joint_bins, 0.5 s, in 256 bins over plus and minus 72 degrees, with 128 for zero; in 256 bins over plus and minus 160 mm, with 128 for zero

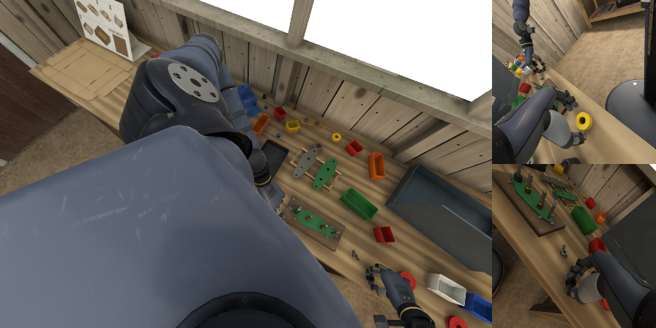R joints 27 60 -74 99 56 -21 -7, 403 -238 867, 0 0 -100, 65 76 0, 14, tips 15 33 125, 24 61 126, 6 62 125, -10 40 66, -22 39 59. L joints 47 60 -116 124 12 -23 21, 211 140 898, 0 0 -100, -17 99 0, 50, tips 15 -14 125, 24 -79 125, 6 -79 126, -10 -40 66, -21 -40 59. Torso joints 900. Base. Head 62 66. Camera 78 53 1587, 19 36 -91, 88 -47 0

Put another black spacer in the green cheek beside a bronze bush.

129 133 131 137 127 123 132 0 129 134 125 127 124 126 128 124 127 128 127 124 129 129 125 128 128 128 128 128 128 128 132 128 128 128 128 128 128 128 128 128 128 128 128 128 128 128 128 128 128 128 128 128
